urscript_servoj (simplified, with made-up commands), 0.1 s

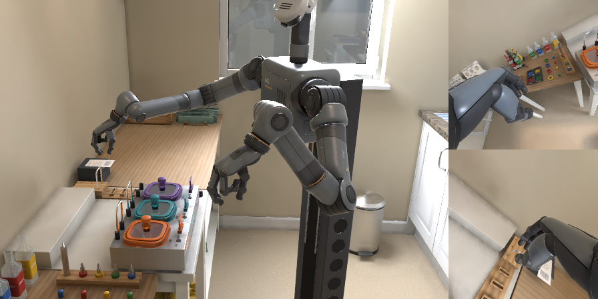R joints 31 55 -32 86 36 -64 48, 676 -392 1076, -1 1 -100, 95 -32 -1, 18, tips 17 29 123, 25 64 125, 6 64 125, -13 40 67. L joints 6 37 29 130 46 -106 7, 455 436 1239, 0 -1 -100, -100 -1 0, 36, tips 17 -20 124, 26 -73 124, 6 -73 124, -13 -40 67. Torso joints 843. Base. Camera 819 1409 1767, -31 -88 -36, -94 34 1
right: servoj([0.5494, 0.9539, -0.5523, 1.5015, 0.6292, -1.1164, 0.8409])
right: rq_move(206)
right: set_thumb([0.017, 0.029, 0.123])
right: set_index([0.025, 0.064, 0.125])
right: set_middle([0.006, 0.064, 0.125])
right: set_ring([-0.013, 0.040, 0.067])
left: servoj([0.1024, 0.6426, 0.5128, 2.2675, 0.8046, -1.8582, 0.1164])
left: rq_move(159)
left: set_thumb([0.017, -0.020, 0.124])
left: set_index([0.026, -0.073, 0.124])
left: set_middle([0.006, -0.073, 0.124])
left: set_ring([-0.013, -0.040, 0.067])
set_torso([0.843])
set_base([0.000, 0.000, 0.0000])

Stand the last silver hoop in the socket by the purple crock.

right: servoj([0.5929, 0.9180, -0.5717, 1.3026, 0.6577, -0.9966, 0.7342])
right: rq_move(207)
right: set_thumb([0.017, 0.030, 0.124])
right: set_middle([0.006, 0.064, 0.124])
right: set_ring([-0.013, 0.040, 0.066])
left: servoj([0.1029, 0.6431, 0.5125, 2.2659, 0.8046, -1.8581, 0.1160])
left: rq_move(158)
left: set_thumb([0.016, -0.021, 0.124])
left: set_middle([0.006, -0.074, 0.124])
set_base([0.000, 0.000, -0.0001])
